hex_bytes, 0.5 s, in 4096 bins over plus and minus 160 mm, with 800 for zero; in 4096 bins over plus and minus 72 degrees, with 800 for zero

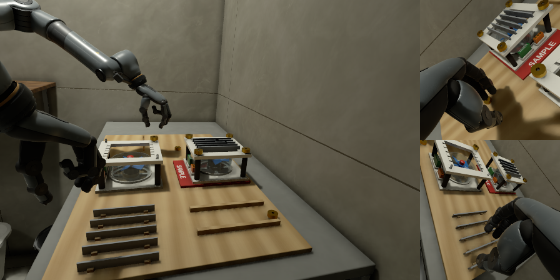R -212 202 337, 0 100 0, 56 0 83, 38, tips 16 20 123, 26 74 124, 6 74 125, -13 40 67. L -180 220 831, -1 100 -1, -100 -1 -6, 30, tips 17 -24 124, 26 -70 125, 6 -70 124, -13 -40 67. Base. Camera 1171, 2 31 95, 100 -7 0

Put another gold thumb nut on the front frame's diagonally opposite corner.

8008008008008008009A48008008008008008008008008008008008004DD4C7A3B80B8016CFAFD800800800800800800800800800800800800800800800
